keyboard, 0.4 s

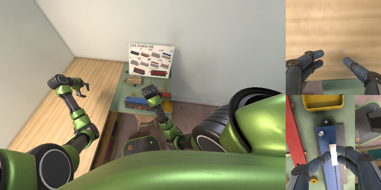R 56 681 341, 3 100 -5, -15 -5 -99, 8, tips 0 -12 145, 12 13 147, -12 14 146. L -465 664 404, 0 100 0, 31 0 95, 40, tips 0 29 145, 12 -28 147, -12 -29 146. Base. Head -12 60. Camera 790, 0 87 50, 100 0 0

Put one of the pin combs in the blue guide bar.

R> f5 x8 L> x1
